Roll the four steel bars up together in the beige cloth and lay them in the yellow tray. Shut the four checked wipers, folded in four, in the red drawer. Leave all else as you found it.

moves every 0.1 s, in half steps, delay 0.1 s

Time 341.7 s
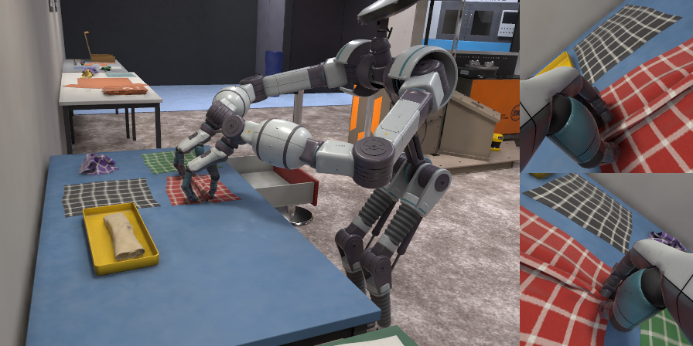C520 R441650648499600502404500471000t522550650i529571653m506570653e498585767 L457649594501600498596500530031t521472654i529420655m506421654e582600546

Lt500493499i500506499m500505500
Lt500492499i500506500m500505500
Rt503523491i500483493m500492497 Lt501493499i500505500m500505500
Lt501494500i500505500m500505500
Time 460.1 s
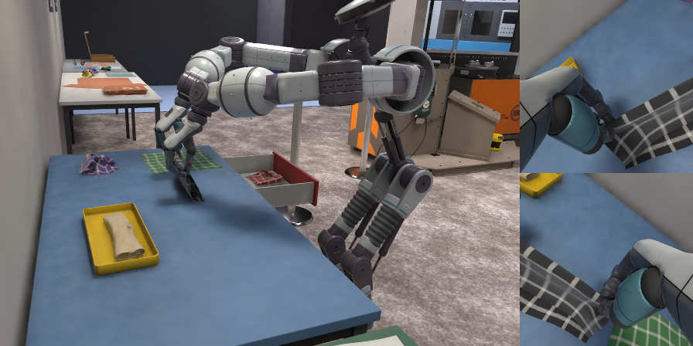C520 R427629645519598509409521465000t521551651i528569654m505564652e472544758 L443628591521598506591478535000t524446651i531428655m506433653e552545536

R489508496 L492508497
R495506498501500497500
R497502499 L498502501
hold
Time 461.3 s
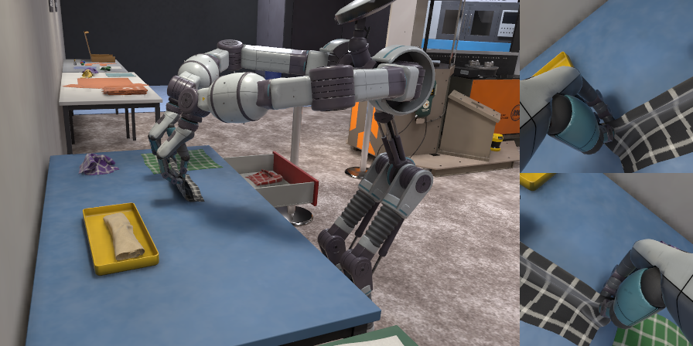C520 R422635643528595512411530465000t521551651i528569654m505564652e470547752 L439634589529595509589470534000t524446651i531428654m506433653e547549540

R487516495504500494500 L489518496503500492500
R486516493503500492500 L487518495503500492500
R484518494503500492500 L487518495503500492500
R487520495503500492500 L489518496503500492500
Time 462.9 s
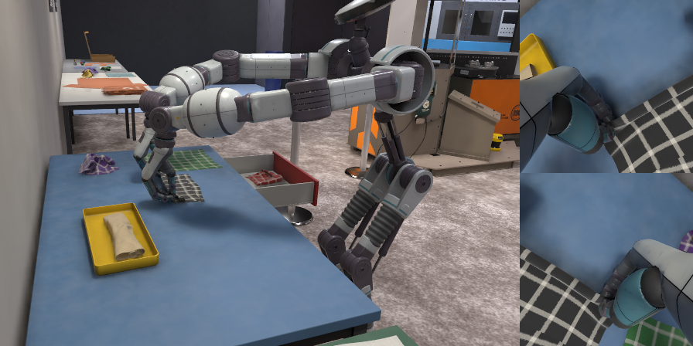C520 R414646640546587519419550468000t521551651i528569654m505564652e468556734 L432645587547587516581450531000t524446651i531428654m506433653e535558552

L502502499502500499500
L500500500
hold
R498498501t504521491i501484493m501497498 L498500501t501481492i498517493m500504498
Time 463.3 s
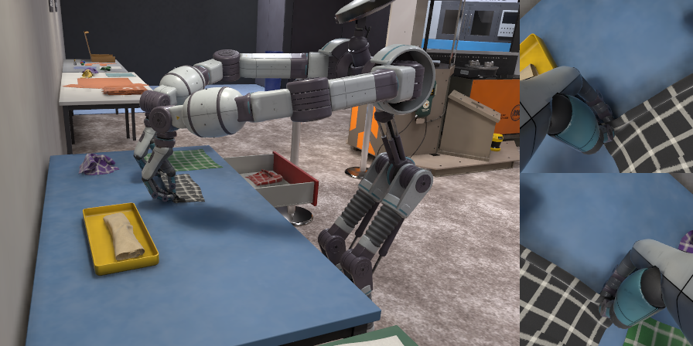C520 R414646640545587520419549468000t521551651i528569654m505564652e468556734 L433645587547587516581450531000t524446651i531428654m506433653e535558552

R498496501t502505498i502497498m501506501 L497496499t499498498i498506497m500496500
R497496499t501488501i502509500m500515502 Lt498515502i499494500m500488502
R499496498t500482502i501513501m500516502 L499496498t498520502i499490500m500486502
Rt500480502i500513501m500513501 L499496498t499521503i500488501m500488502
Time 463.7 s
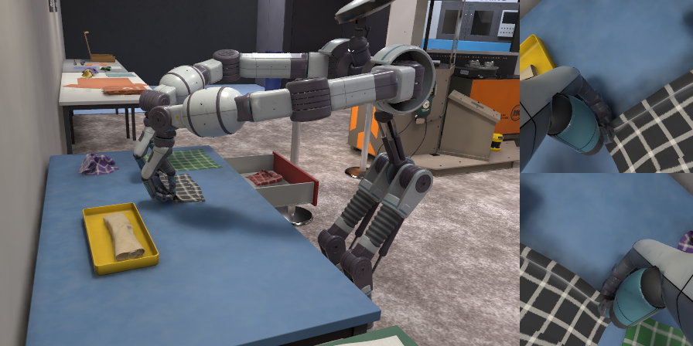C520 R414646640545587520419549468006t522547652i530573654m506574653e468556734 L432645587547587516581450531007t522453651i530426654m506425654e535558552

R500496500t500490501i500506501m500506501 Lt500510501i500494500m500495500
Rt500497500i500501500 L498496501i500499500
Lt500499500m500501500
Rt500501500m500499500
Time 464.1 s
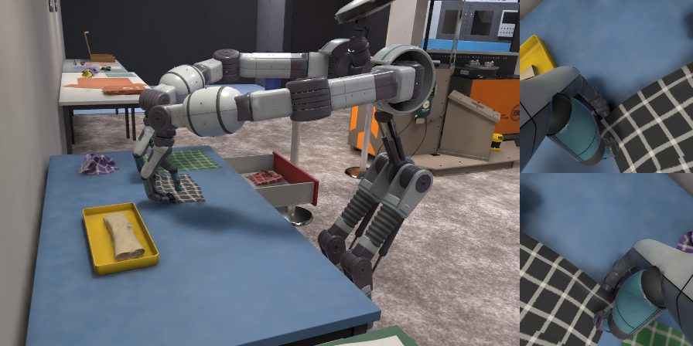C520 R414645640545587520419549468029t522533653i530582655m506583655e468555734 L432644587547587516581450531029t522467653i530417654m506417654e535558552

hold
R499500498
hold
hold
hold
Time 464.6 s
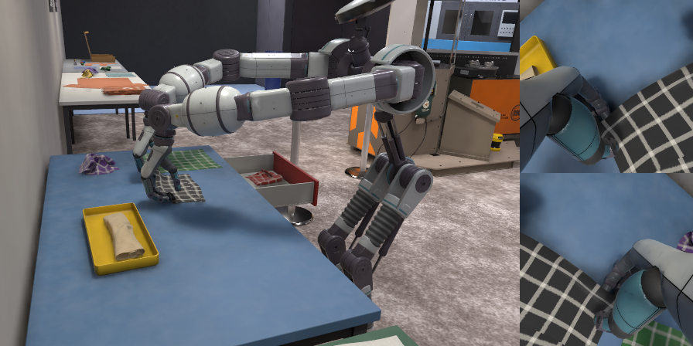C520 R414645640545587520419549468028t522534653i530582655m506582655e468555734 L432644587547587516581450531028t522466653i530418654m506418655e535558552

hold
R489500496 L489500496
R479498492 L480500492
R473498491 L475500490
R474498492 L474500492
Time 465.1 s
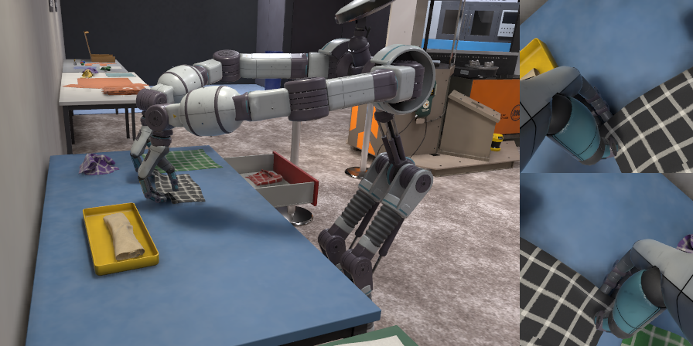C520 R410645639546587520419550468028t522534653i530582655m506582655e468556730 L429644585547587517581450531028t522466653i530418654m506418655e533559555

R476498491 L474498492
R476498491500500500500 L476498491
R474498492 L475498490
R475496490 L473498491
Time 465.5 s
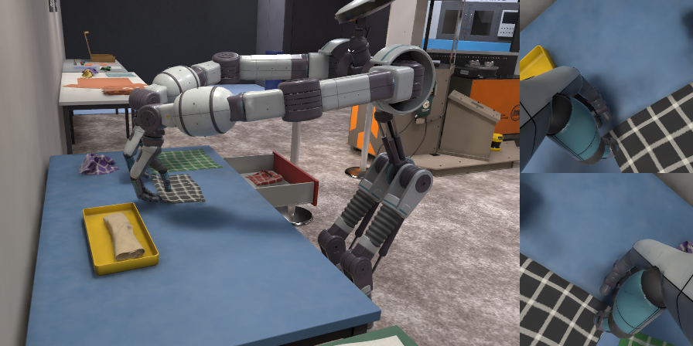C520 R405644637546587520419550468028t522534653i530582655m506582655e468558724 L423643583547586517581450531028t522466653i530418654m506418655e529560559

R478488491498500505500 L477488493496500506500e492488511
R481478493497500512500 L482478495494500512500e505476491
R487470495494500516500e499470521 L486468493494500516500
R489468496494500516500e500470522 L488470494494500516500
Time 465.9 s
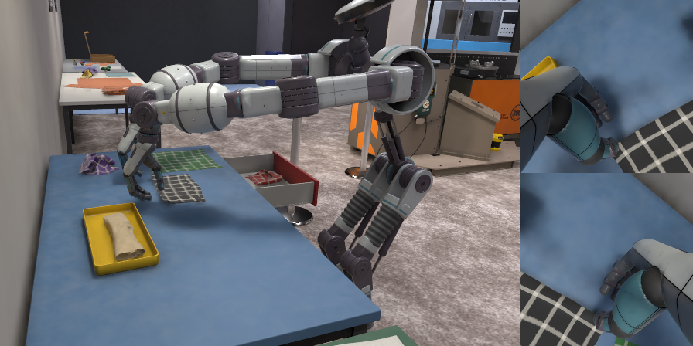C520 R400641635540590517416544467028t522534653i530582655m506582655e468555724 L419640581542590514584456532028t522466653i530418654m506418655e529557559

R487466495494500516500 L486466493494498516500
R487476495495500513500 L487476495495500513500
R489486496497500508500 L492486497497500508500
L497494499
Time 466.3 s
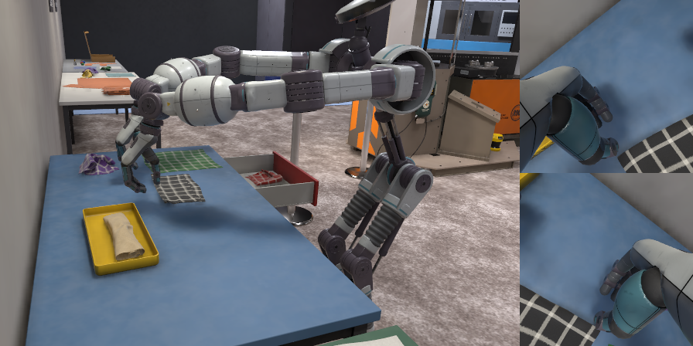C520 R397635634531594514413534466028t522534653i530582655m506582655e468551728 L416634580533594510587466534028t522466653i530418654m506418655e531553556

R500500500
hold
hold
hold
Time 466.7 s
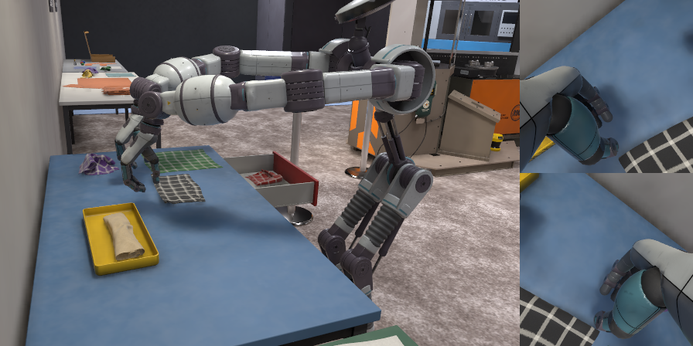C520 R397635634531594514412534466028t522534653i530582655m506582655e468551728 L416634580533594510587466534028t522466653i530418654m506418655e531553556

R513498505497488504500t500496500i500504500m500504500 L504498505500514504500t500504500i500497500m500496500
R526496508494474507500t500493500i500507500m500507500 L510496506500526509500t500507500i500493500m500493500
R531494510493468508500t500490500i500510500m500510500 L512494507500532509500t500510500i500490500m500490500
R531494510494468507500t500489500i500511500m500511500 L512492507500532509500t500511500i500489500m500489500
